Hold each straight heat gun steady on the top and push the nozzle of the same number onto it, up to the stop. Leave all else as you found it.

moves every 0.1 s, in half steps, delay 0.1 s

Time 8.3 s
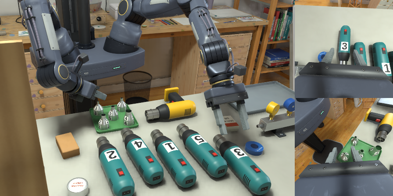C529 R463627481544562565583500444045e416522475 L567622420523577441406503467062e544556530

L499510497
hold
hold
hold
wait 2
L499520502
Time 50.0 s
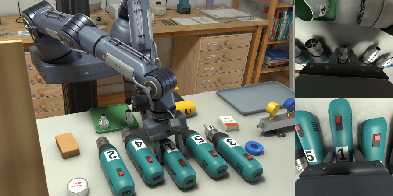C529 R522642418518598493408514464055e453568471 L512641442518587455593500536034e492530520

L509494482
L509494482
hold
L506494490
L504494498
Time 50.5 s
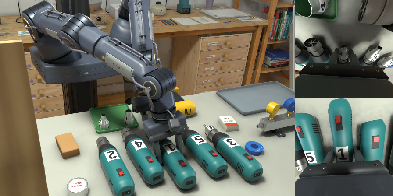C529 R522642417518598492408514464055e453568471 L512641441517588455593500536034e493531519

L502494504
L500494507
hold
L502496501
hold
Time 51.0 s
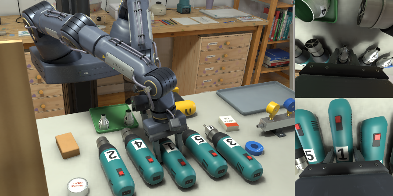C529 R522643418517598494408514464055e452568471 L512641442518587454593500536034e491530520

hold
L501496503498500499510
L501496503498500499508
hold
L500496504
L496496514
L490500527
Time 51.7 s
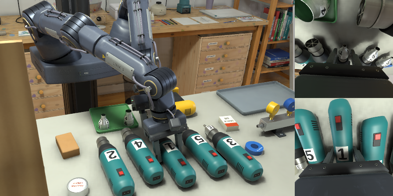C529 R522643419517598494408514463055e452568471 L512640443518587454593500537042e491530520

L488500530
L489500529
L491498518
hold
hold
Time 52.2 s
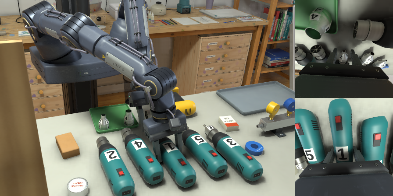C529 R522643419517598494408514463055e452568471 L509640448518587454593500536042e487527522

L501498503500500500481
hold
hold
L499500502
hold
hold
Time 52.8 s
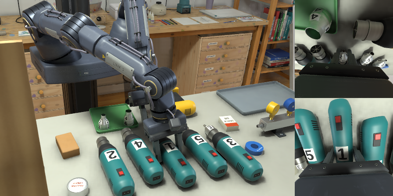C529 R522643419517598494408514463055e452568471 L510640449518587454593500536023e487527522

L500498500
L502498497
L503498492
L505498489
L507498485
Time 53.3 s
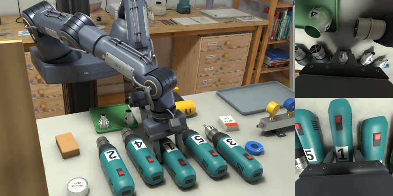C529 R522643418517598494408514463055e452568471 L510640448518587454593500536024e488527522

L509496482
L509496478
L509494478
L510492480
L506494490
